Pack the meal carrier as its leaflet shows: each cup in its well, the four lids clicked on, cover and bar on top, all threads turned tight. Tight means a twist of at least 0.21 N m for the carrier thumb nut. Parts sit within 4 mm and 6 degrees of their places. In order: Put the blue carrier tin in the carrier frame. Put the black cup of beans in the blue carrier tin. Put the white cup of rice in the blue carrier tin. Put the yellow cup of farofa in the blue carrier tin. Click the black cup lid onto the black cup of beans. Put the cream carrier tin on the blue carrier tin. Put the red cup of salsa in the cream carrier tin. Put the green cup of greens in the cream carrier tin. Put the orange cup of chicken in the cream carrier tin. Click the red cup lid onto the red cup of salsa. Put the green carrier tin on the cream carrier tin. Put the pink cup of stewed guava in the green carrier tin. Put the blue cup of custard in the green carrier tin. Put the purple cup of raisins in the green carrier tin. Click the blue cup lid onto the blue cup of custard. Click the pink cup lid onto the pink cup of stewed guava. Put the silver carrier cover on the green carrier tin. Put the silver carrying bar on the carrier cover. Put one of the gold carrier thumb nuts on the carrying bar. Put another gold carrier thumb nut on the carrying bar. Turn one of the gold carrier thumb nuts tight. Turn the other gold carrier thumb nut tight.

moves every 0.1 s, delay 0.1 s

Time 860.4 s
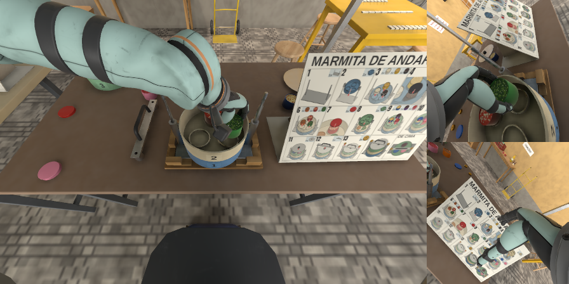C560 R600530296500600500483500599081t513490603i518589604m503590605e614506203 L509578306500600500423500436048t513491605i517430605m504431605e418519293 E500543

L496518498
L497516498
L499511498
L499508499
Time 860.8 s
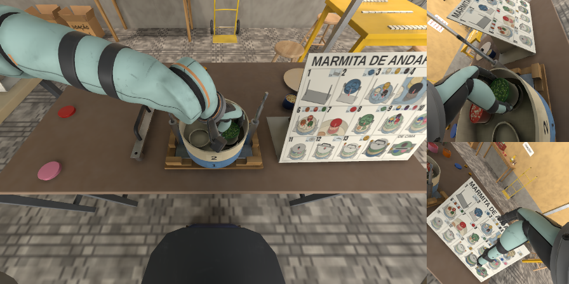C560 R600530296500600500483500599081t513490603i518589604m503590605e614506203 L508586306500600499423500436048t513491605i517430605m504431605e418523294 E500543

L499506499
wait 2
L499499499
hold
Lt500491499i500507500m500502500
Lt500497500i500502500m500501500
Lt500501500i500499500m500499500
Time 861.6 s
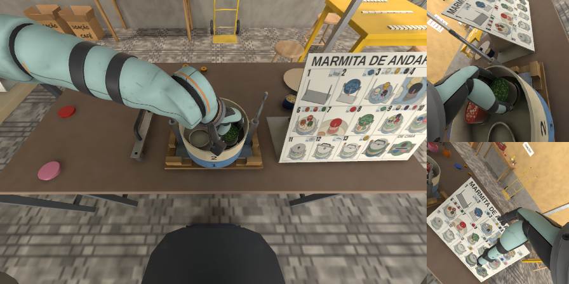C560 R600530296500600500483500599081t513490603i518589604m503590605e614506203 L508588306500600499423500436049t513492605i518429605m504431605e418525295 E500543

Lt500501500i500499500
Lt500502500i500498500m500498500
Lt500502500i500498500m500497500
L499499499t500506500i500495500m500494500
Lt500508500i500493500m500492500
Li500494500
Lm500496500
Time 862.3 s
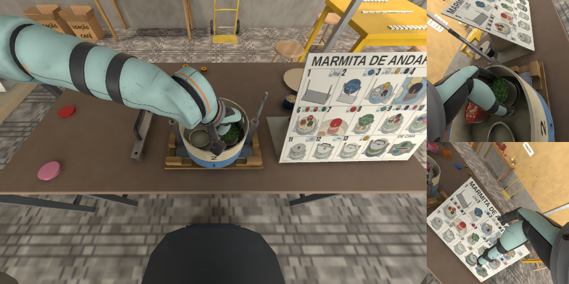C560 R600530296500600500483500599081t513490603i518589604m503590605e614506203 L508588306500600499423500436064t513499605i518423605m504423605e418526295 E500543

L499498499t500501500
L499493499
L499486499
L499474499
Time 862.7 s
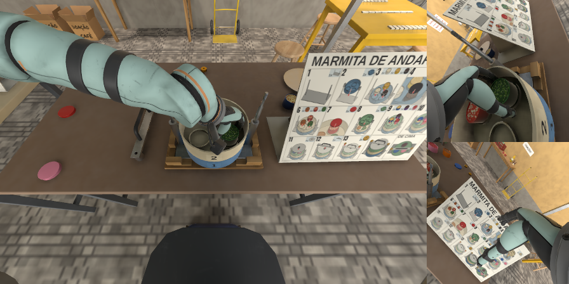C560 R600530296500600500483500599081t513490603i518589604m503590605e614506203 L508587306500600499423500436068t513501605i518421605m504421605e418525295 E500543

L500463498
L500455499
L499451499
L499450499
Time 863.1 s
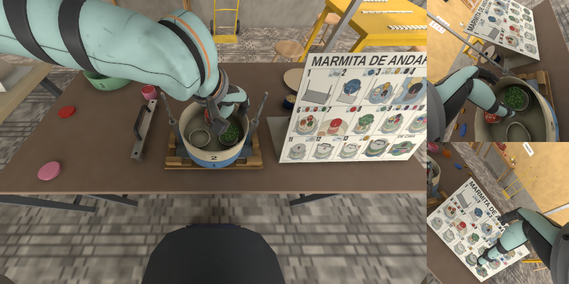C560 R600530296500600500483500599081t513490603i518589604m503590605e614506203 L508570306500600500423500436068t513501605i518421605m504421605e417516291 E500543

L499451499
L499454499
L499459498
L499470498
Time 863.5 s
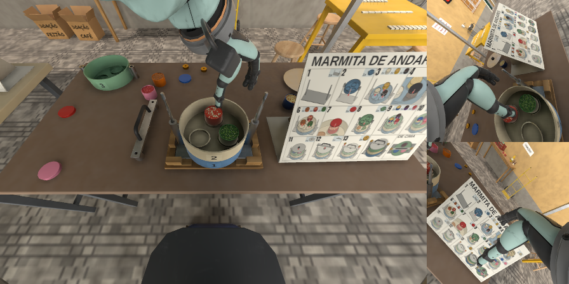C560 R600530296500600500483500599081t513490603i518589604m503590605e614506203 L508550306500600500423500436068t513501605i518421605m504420605e416506285 E500543

L499482499
L499492500
hold
hold
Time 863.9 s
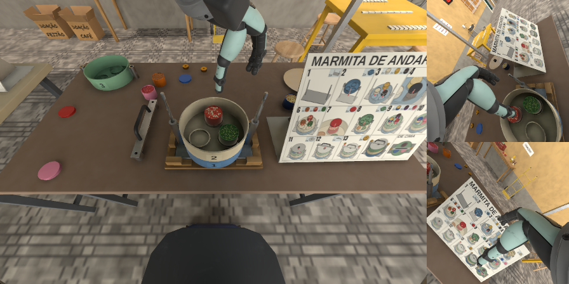C560 R600530296500600500483500599081t513490603i518589604m503590605e614506203 L508543306500600499423500436068t513501605i518421605m504421605e416503283 E500543

L499498498
hold
B505505500
B514514500
B524524500
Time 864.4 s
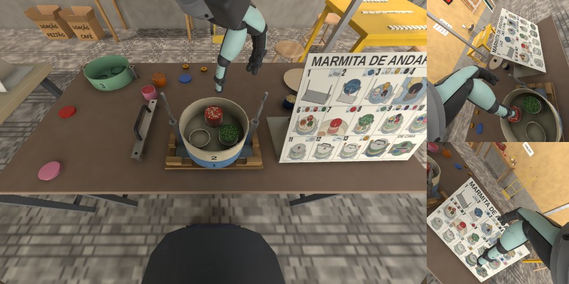C560 R600530296500600500483500599081t513490603i518589604m503590605e613506204 L508543306500600500423500436068t513501605i518421605m504421605e415503284 E500543

B532532500
B538538500
B542541500
B542542500
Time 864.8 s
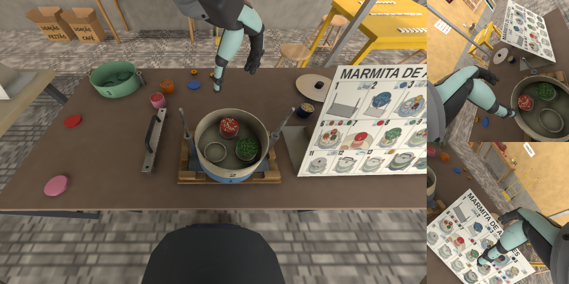C560 R600530297500600499483501599081t513490603i518589604m503590605e614506204 L508544306500600499423500436068t513501605i518421605m504420605e415503284 E500543

B540540500
B536535500
B529529500
B521521500
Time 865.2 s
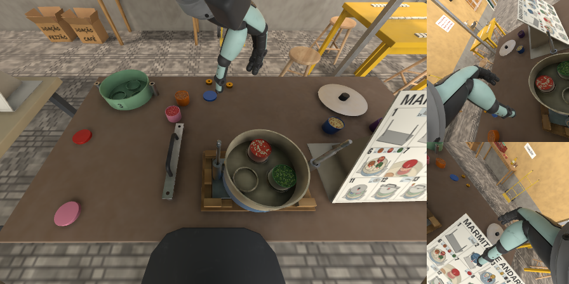C560 R600529296501600500483501599081t513490603i518589604m503590605e615506202 L509543305500600499423500436068t513501605i518421605m504421605e417503282 E500543

B511511500
hold
hold
hold
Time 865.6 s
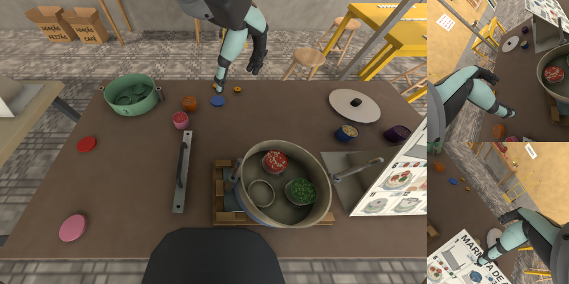C560 R601529295501600499483501599081t513490603i518589604m503590605e615506201 L509543305500600499423500436068t513501605i518421605m504421605e417502282 E500543

hold
L497501503500500500500
hold
L499498498
